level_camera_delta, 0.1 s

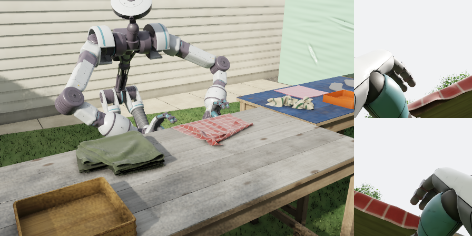R -33 594 1534, 76 5 -65, 4 -100 -3, 68, tips 21 14 153, 30 102 154, 6 102 154. L 260 585 1723, 34 6 -94, -2 100 5, 69, tips 21 -13 154, 30 -102 155, 6 -102 155. Base. Camera 1383, -1 33 94, 100 2 0

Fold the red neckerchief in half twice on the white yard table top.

R505497494500500500501t500500500i500501500 L502499495500500500499t500500500i500500500
